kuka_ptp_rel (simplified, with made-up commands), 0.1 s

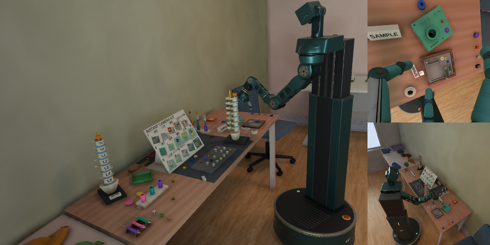R joints 89 39 86 28 -97 111, 118 -561 158, -18 -27 -94, -95 29 10, 121, tips 0 -47 152, 94 54 138, -44 25 153. Torso joints 610. Base. Camera 1467 1079 841, -42 -84 -33, -87 48 -12

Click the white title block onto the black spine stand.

PTP_REL {A1 0.59, A2 -0.18, A3 -2.84, A4 0.80, A5 1.45, A6 1.58}
GRIP(120.7)
